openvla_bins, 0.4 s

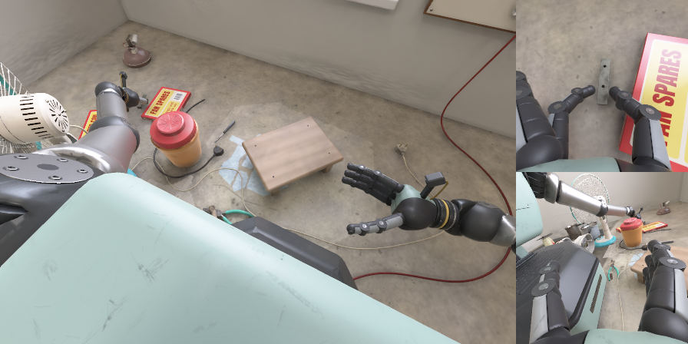R 203 57 459, -97 -16 17, 24 -69 68, 126, tips 0 -75 145, 23 74 147, 0 74 147, -23 74 147. L -539 -319 967, -11 -21 97, 99 9 14, 20, tips 0 20 145, 23 -103 129, 0 -18 147, -23 -102 130. Camera 717, 0 -49 -87

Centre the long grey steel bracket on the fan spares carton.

128 128 128 128 128 128 255 128 128 128 128 128 128 128 128 128 128 128 128 128 131 134 128 128 128 42 128 128 128 128 128 128 128 128 128 128 128 128
